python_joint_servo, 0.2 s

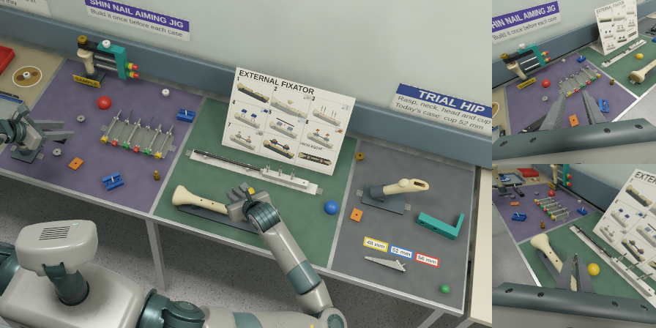R joints 38 55 -32 129 -116 67 11, 591 -205 136, 54 52 -66, 70 -72 1, 11. L joints 30 70 -10 129 -106 70 17, 582 355 233, 68 -36 -65, -46 -89 0, 42. Torso joints 648. Base. Camera -264 -429 1635, 54 12 -83, 30 -95 6
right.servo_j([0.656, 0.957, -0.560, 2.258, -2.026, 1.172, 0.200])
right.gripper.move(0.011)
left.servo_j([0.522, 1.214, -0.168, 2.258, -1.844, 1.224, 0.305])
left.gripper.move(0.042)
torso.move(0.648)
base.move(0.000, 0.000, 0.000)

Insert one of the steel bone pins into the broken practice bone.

right.servo_j([0.713, 0.873, -0.639, 2.272, -1.996, 1.190, 0.140])
right.gripper.move(0.000)
left.servo_j([0.524, 1.214, -0.168, 2.258, -1.842, 1.225, 0.305])
